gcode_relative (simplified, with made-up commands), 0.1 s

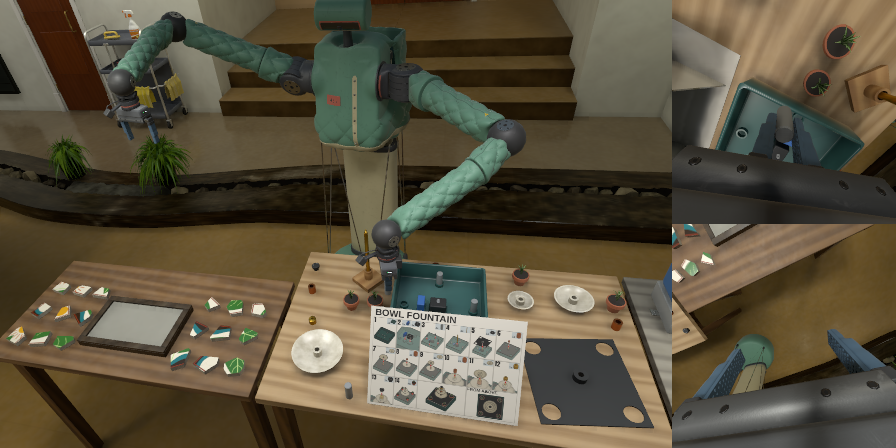R 700 -577 543, 0 0 -100, 0 -100 0, 110. L 817 381 183, 1 1 -100, -91 -41 -1, 21. Base. Camera 1815 703 1263, -71 -34 -62, -37 92 -9

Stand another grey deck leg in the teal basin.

T2 G91 G1 X-16.4 Y8.2 Z-18.5 A0.0 B0.0 C0.0 S11.0
